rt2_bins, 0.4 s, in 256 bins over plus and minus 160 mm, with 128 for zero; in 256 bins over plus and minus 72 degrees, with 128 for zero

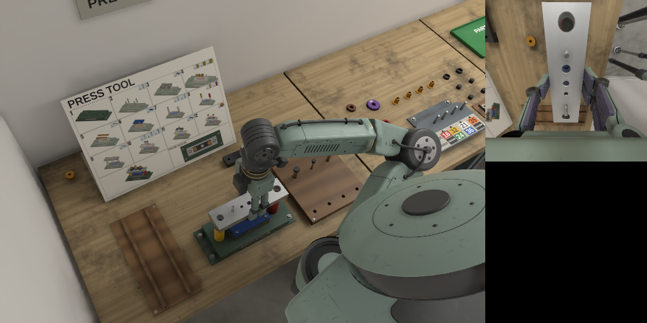R 489 -23 997, 0 0 -100, -99 15 0, 54. Base. Camera 135 382 1931, 40 -41 -82, -65 -76 6

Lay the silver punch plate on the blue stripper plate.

0 127 128 121 128 128 128 161 128 128 128
